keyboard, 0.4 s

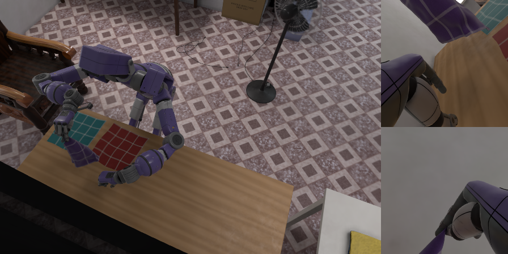R -551 1018 540, -5 58 -81, -3 -82 -58, 0, tips 5 51 121, 19 36 120, 6 46 63, -10 43 56. L -416 1278 424, -30 93 -18, 93 25 -25, 25, tips 15 -19 124, 15 -75 126, 7 -43 74, -10 -40 66. Base. Camera 2184, 1 86 52, 100 -1 0

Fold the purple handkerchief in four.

R> r1 w2 q3 L> d5 r1 w3 i3 q1 x1
